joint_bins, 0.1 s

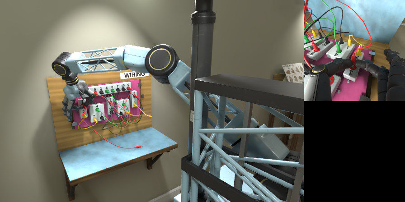R joints -95 53 38 50 -58 78 -51, -155 911 999, 33 35 -88, -94 9 -33, 4, tips 0 -17 158, 30 93 176, 0 11 160, -30 94 176. Torso joints 335. Base. Camera -499 -143 1342, 58 76 -29, 79 -61 -1

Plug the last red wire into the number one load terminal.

128 129 128 126 128 130 126 0 128 128 128 128 128 128 128 128 129 128 128 128 128 128 128 128
